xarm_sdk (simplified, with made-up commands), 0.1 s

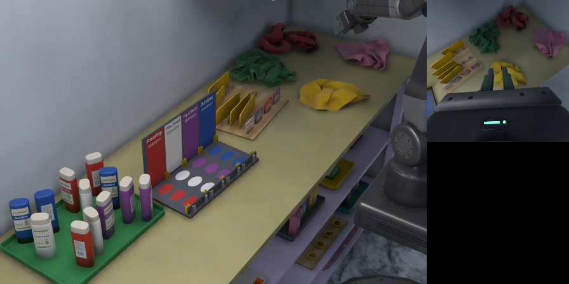R 441 -288 296, 59 -33 -74, -48 -88 0, 18. Base. Camera -291 1509 1212, 46 -68 -58, -83 -56 0
arm.set_servo_cartesian([440.8, -288.4, 296.1, 179.8, -42.3, -28.8])
arm.set_gripper_position(140)
base.move(0.0, 0.0, 0.0)

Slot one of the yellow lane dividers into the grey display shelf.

arm.set_servo_cartesian([471.4, -258.7, 273.3, 179.8, -38.5, -36.3])
base.move(0.0, 0.1, 0.0)
